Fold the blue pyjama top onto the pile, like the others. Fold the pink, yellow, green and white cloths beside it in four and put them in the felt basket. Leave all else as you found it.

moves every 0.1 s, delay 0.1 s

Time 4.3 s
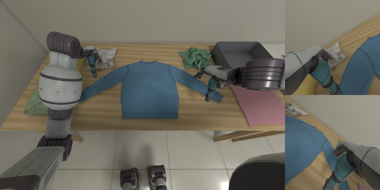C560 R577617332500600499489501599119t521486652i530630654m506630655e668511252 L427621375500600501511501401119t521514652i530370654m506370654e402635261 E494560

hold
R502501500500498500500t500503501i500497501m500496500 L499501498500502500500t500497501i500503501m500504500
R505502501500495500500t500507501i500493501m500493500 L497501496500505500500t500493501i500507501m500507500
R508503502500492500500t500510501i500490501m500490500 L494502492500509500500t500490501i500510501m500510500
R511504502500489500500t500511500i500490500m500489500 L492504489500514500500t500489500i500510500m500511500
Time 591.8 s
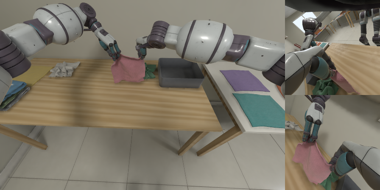C549 R496592412493596528462472588000t520552651i528570657m506558652e613544321 L452592413514599504414510551000t516449653i529434655m504433657e392539324 E500549

R500516481506501500500e509514493 L500515481506500499500
R500516480506501500500e508514493 L500514480506500499500
R500514481506501500500e508515493 L500513480506500499500
R500516481506501500500e506517493 L499515481506500499500
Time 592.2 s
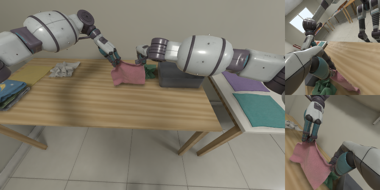C549 R496598405493593537464463586000t520552651i528570657m506558652e617551318 L452598405515598513414506551000t516449653i529434655m504433657e379543316 E500549

R499517482506501500500e505518493 L499516482506500500500
R500517483506501500500e505518493 L499515483506500500500
R501518483505501500500e505518493 L500516482506500499500
R500517483506501500500e504518493 L500516482505500499500
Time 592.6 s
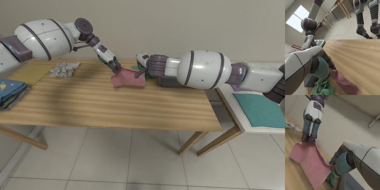C549 R496605397493589545465456582000t520552651i528570657m506558652e619559315 L452605397514597522414501552000t516449653i529434655m504433657e369545308 E500549

R500516482506501500500 L500516483505500500500
R500518482505501500500 L500516483506500500500
R500518483506501500500 L500517482506500499500
R499517483506501500500 L499516482505500499500e484503483
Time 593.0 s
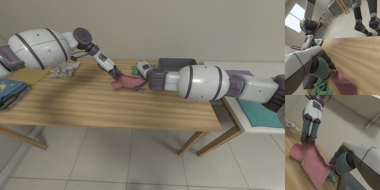C549 R497612390494585552466449579000t520552651i528570657m506558652e621567312 L452612390514594530414497551000t516449653i529434655m504433657e362548301 E500549

R499517483506501500500 L499516483505500500500
R500517483506501500500e501516493 L500515483506500500500
R501518483505500500500 L500516482506501500500
R500517483505500500500 L500516482505501500500
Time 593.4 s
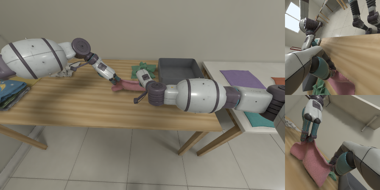C549 R496618383494580560468442575000t520552651i528570657m506558652e622575308 L452619383514591538414492551000t516449653i529434655m504433657e355549294 E500549

R500517482505500500500 L500516483504500499500
R500516483505500500500 L500515483504500499500
R500517483504501499500e500514494 L500516482504500500500
R500517483504501499500e499513494 L500515482505500500500
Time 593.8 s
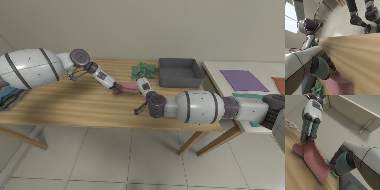C549 R497625376494576565468437570000t520552651i528570657m506558652e623582304 L452625376515589544414489551000t516449653i529434655m504433657e351552288 E500549

R500516483505500500500e500514492 L500515482505500500500
R500516483505500500500e500515491 L500515483504500500500
R500514486504500500500e500513493 L500513486503500500500
R500509490 L500509490503500500500
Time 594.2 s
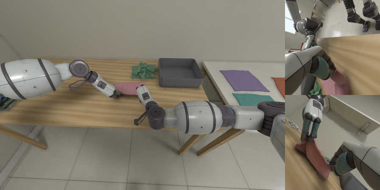C549 R497632369494571570468432566000t520552651i528570657m506558652e622588301 L452632369514586550414486549000t516449653i529434655m504433657e347554282 E500549

R500505495501500500500
hold
L500500500
hold
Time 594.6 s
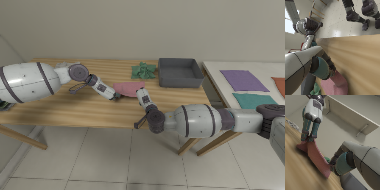C549 R497633367494570571468431565000t520552651i528570657m506558652e622591300 L452633367514585551414485549000t516449653i529434655m504433657e345554280 E500549

hold
hold
R500503497 L500503497
R500507494501500500500 L500506494501500500500
R500511489503500500500 L500510489502500500500e496499494
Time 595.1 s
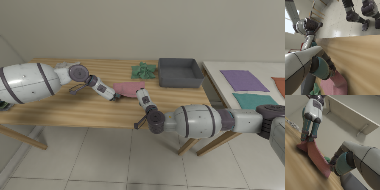C549 R496634366494570571468431565000t520552651i528570657m506558652e622591300 L452634366514585551414485549000t516449653i529434655m504433657e345555279 E500549

R500512486503500500500 L500511486503500500500
R500512484503500500500 L499512484503500500500
R500510484504500500500e499509494 L499511483503500500500
R500510484503500500500e499508495 L499510484503500500500
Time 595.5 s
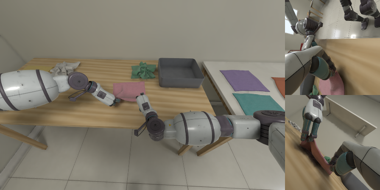C549 R497638360494567574468428562000t520552651i528570657m506558652e622596296 L452639360514582555414483548000t516449653i529434655m504433657e343555276 E500549

R500509484503500500500e499509494 L500509483503501500500
R500508483503500499500e499510493 L499508482503500500500
R500507482e499509493 L500506482503500500500
R500506485502500500500e499507495 L500504485
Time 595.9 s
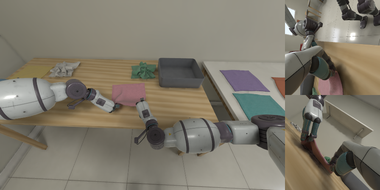C549 R497642353494564577467426559000t520552651i528570657m506558652e622599294 L452642353514580558414480548000t516449653i529434655m504433657e341555271 E500549

R500503489 L500503489501500499500
R500502494 L500502494
hold
hold
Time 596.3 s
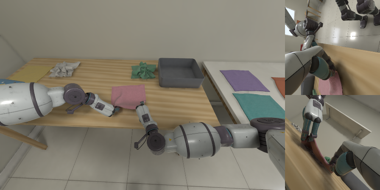C549 R497643349494562578467425558000t520552651i528570657m506558652e622601292 L452643349515579560414480547000t516449653i529434655m504433657e339556268 E500549

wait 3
Rt504519492i501476490m500498498 Lt508476490i500517493m503512493
R501499500t502503498i501491496m500508501 L499499500t506493496i500503497m502500496
R501499499t500484502i500510499m499525505 L499499499t505514500i500484501m501483500
R501498499t499478502i498516499m500522503 L499498499t504521501i499481501m501486499
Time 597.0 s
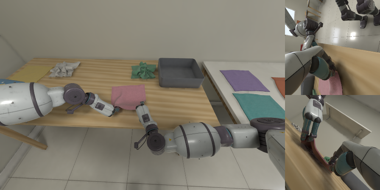C549 R497643349494563578467425558000t522552651i533569657m506559652e622601292 L452643349515579560414480548000t517449653i531434655m505432657e339556267 E500549

R501499499t501477502i498518499m500516500 L499499499t505523502i499481500m501485499
R501499500t500488501i499511499m500509499 L499499499t501512500i500492499
R501499499t500497500i499503499m500505500 L499499499t500503500m500496499
R502498499i500499500 L499499499i500501500m500499500
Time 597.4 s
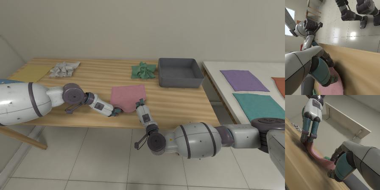C549 R497643349494563578467425558034t521530653i529587655m506582654e623601292 L451642349515579560414480547035t522470653i529414655m506415654e339555267 E500549

Ri501498500m500502501 L499499499
R501499500i501498500 L499499499t500499500
R501499499m500501500 L499498499
R501499499
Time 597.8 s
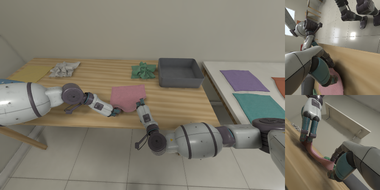C549 R498642348494563578467425558035t521530653i530586655m506586655e623601291 L451642348515579560414480547035t521470653i530415655m506414654e338555266 E500549

hold
L500500500
hold
hold
hold
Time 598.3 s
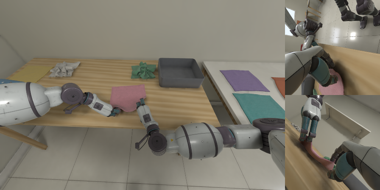C549 R498642348494563578467425558035t521530653i530585655m506586654e624601291 L451642348515579560414480547034t521470653i530415655m506414654e338555266 E500549

hold
hold
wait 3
R501496496499500500500 L499496496499499500500
R503491491498500500500 L497491491497498498500
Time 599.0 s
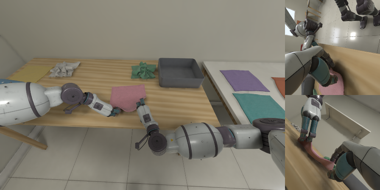C549 R498642348494563578467425558035t521530653i530585655m506586654e624601291 L451642348515579559414481547034t521470653i530415655m506414654e338555266 E500549

R504485488496500500500e507492500 L496486488496496497500
R505483488495500500500e507489501 L495484488495494496500
R504485493494500500500i499500500 L496484493495493495500
R503489498495501500500 L496487498495493495500
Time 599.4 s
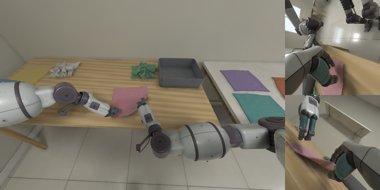C549 R500636343494567574467429562035t521530653i530585655m506586654e626598291 L449636343515582555410488542034t521469653i530415655m506414654e336553261 E500549

R502491501495501500500 L497490501495493495500
R502492502495500500500 L498490501496493496500
R502491502496500500500 L498490501496493496500
R503491502496500500500m500499500 L498490501496492496500
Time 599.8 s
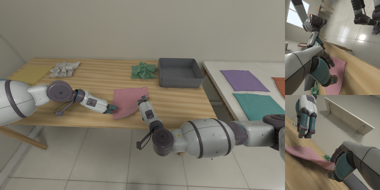C549 R501632343494573569468434567035t521530653i529585655m506586654e628595291 L448631343514585551406496533034t521469653i530415655m506414654e334551257 E500549

R503492502496500500500i501500500 L498490502496492496500
R502492503496500500500e503489505 L498491503496493495500
R501492504495500500500 L498492504496493495500
R502492505495500500500 L498492504496492496500
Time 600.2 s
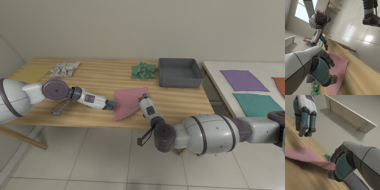C549 R502629344494577564468438571034t521530653i530585655m506585654e629591293 L447627344515587547403504522034t521469653i530415655m506414654e333550255 E500549

R502492505495500500500 L498492505496492496500
R502493506496500500500 L499493506496493496500
R502492507496500500500i499500500 L499494507496493496500
R502493508495500500500 L498495508496492495500
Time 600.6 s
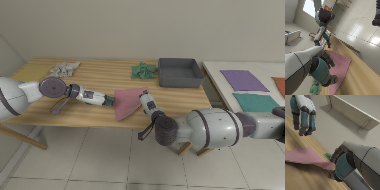C549 R503626347494581559468443575034t521530653i530585655m506585654e630587295 L446624346515589543401511511034t521469653i530415655m506414654e333549254 E500549

R502493510495500500500 L498496510496492495500
R501493511496500500500e502487506 L498496511496492496500e501497503
R501494512496500500500 L499497512496493496500e501496505
R502494513496500500500 L498498513496493496500
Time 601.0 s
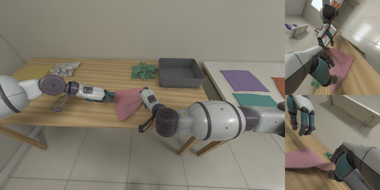C549 R503623351494584553467448579034t521530653i530585655m506585654e631583296 L446622350516591540402518498034t521469653i530415655m506414654e333549255 E500549

R502495511496500500500i500500499 L498499511497494497500
R501495508497500501500 L499499509498495497500
R500497504
L500500501
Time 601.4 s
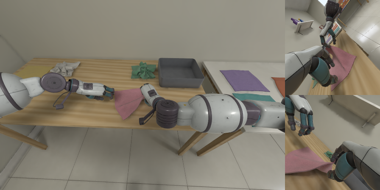C549 R504622354494587549468452582034t521530653i530585654m506585654e632579298 L445622354517591537403522489034t521469653i530415655m506414654e334549256 E500549

hold
Ri500500501
hold
hold
hold
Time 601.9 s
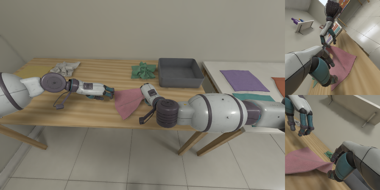C549 R504622355494587549468452581034t521530653i530585655m506585654e632579298 L445622354517591537403522489034t521469653i530415655m506414654e334549256 E500549

hold
Ri501500500
hold
R502502499499500500500
R506504497498500500500
R510506494497499499500i499500500
R513508491495499499500
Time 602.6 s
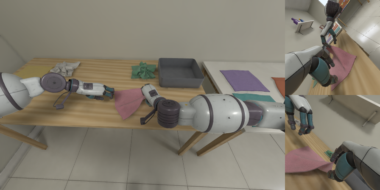C549 R505623354494588547468454582034t521530653i531585655m506585654e633579297 L445622354517591537403522489034t521469653i530415655m506414654e334549256 E500549

R514510490494499500500e514492489
R514511490494499500500e514491489
R514511491494499500500
R513512490494499500500
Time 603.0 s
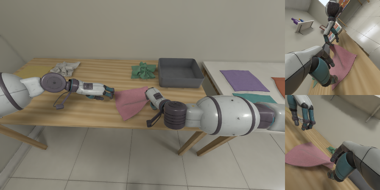C549 R511627349494591540466461585034t521530653i530585655m506585654e638576293 L445622354517591537403522489034t521469653i530415655m506414654e334549256 E500549

R512513490494499499500
R510513490494499499500
R509513490495498498500
R509514489495497498500
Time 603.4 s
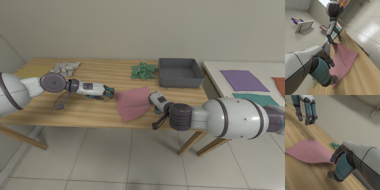C549 R516633345494595532464468588034t521530653i530585655m506585654e643574288 L445622354517591537403522489034t521469653i530415655m506414654e334549256 E500549

R508515489494497498500e506494495
R508516489494498498500e505493497
R508514489495498498500i501500499e504496495
R507514488495498498500
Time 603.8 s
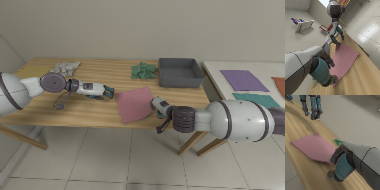C549 R520640339497597525460476588034t521530653i530585655m506585654e645572285 L445622354517591537403522489034t521469653i530415655m506414654e333549256 E500549

R507512489496498498500
R506508491
R503504495i499500501
R501502498
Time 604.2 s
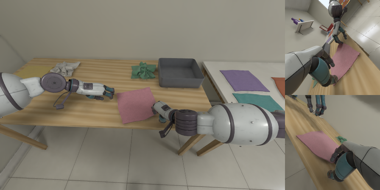C549 R522644335498598520457481588034t521530653i531585654m506585654e647572282 L445622354517591537403522489034t521469653i530415655m506414654e333549256 E500549

hold
hold
Ri500504500m500497500
Ri500512501m500492501
Ri500515501m500492500
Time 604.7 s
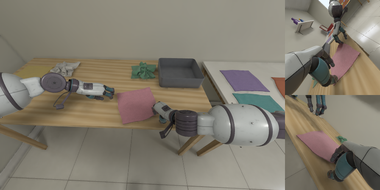C549 R523644335498598520457481588035t521530653i530587655m506584655e648573282 L445622354517591537403522489034t521469653i530415655m506414654e334549256 E500549

Ri500515501m500492500
Ri500515500m500496499
Ri500515499
Ri500513499
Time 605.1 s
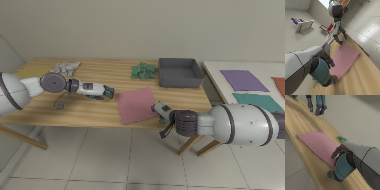C549 R523644335498598520457481588040t521530653i530607656m506575655e648573282 L445622354517591537403522489034t521469653i530415655m506414654e334549256 E500549

Ri500508499
hold
hold
R500497502t500496500i500498500m500515500 L501500503499498500500t500503500i500496500m500497500
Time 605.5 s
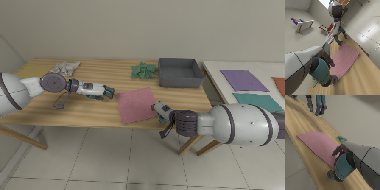C549 R523644335498598520457481588045t521530653i530618655m506575654e648573282 L445622354517591537403522489034t521469653i530415655m506414654e334549256 E500549

R499494504i500494500 L502500506497495500500t500504500m500496500
R499491507t500497500i500491500 L502500510496491500500
R499490509499500500500i500490500 L503500512495488499500
R499489510i500490500 L503500513495488499500
